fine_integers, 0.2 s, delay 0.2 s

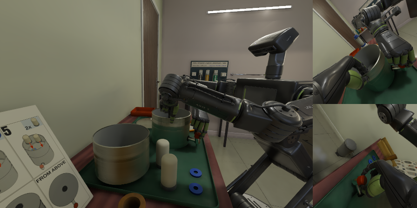R 404 -22 74, 21 -5 -98, 24 97 0, 13, tips 14 27 124, 23 65 125, 6 45 62, -10 43 56, -22 42 51. L 532 -38 150, -8 -24 -97, 32 91 -25, 0, tips 15 -41 123, 24 -53 125, 7 -54 123, -10 -43 56, -22 -42 51. Base. Camera 766 503 359, -28 -93 -23, -96 28 1
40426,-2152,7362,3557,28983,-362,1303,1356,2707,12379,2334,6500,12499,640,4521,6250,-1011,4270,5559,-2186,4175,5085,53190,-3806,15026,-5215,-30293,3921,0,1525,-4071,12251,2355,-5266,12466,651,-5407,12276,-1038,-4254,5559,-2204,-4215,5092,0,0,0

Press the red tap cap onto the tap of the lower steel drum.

40363,-2219,5365,3549,29055,-456,0,1911,6750,10448,2153,2854,10623,640,4447,6266,-1062,4218,5599,-2116,4096,5163,53109,-3754,14966,-5221,-30282,3940,13,2035,-7395,10431,1780,-3003,11186,453,-3719,11188,-1061,-4281,5531,-2164,-4211,5087,2,-6,-3
